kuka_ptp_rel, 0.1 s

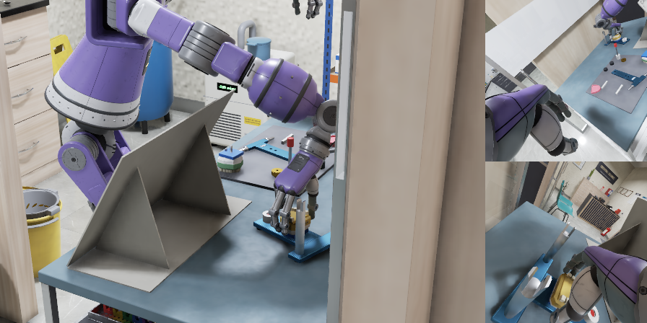R joints 107 50 -121 51 82 -88 135, 467 -549 47, -1 0 -100, -65 -76 1, 72, tips 15 3 124, 24 89 126, 6 89 126, -10 41 60. L joints 82 72 -38 113 96 -79 -7, 448 265 292, 0 0 -100, -71 71 0, 39, tips 15 -20 124, 24 -73 125, 7 -74 126, -10 -41 66. Torso joints 469. Base. Camera 510 -1973 798, -10 91 -40, 99 11 0

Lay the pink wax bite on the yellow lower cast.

R: PTP_REL {A1 0.29, A2 0.18, A3 0.02, A4 0.32, A5 -0.10, A6 -0.24, A7 0.04}
R: GRIP(72.6)
L: GRIP(38.8)
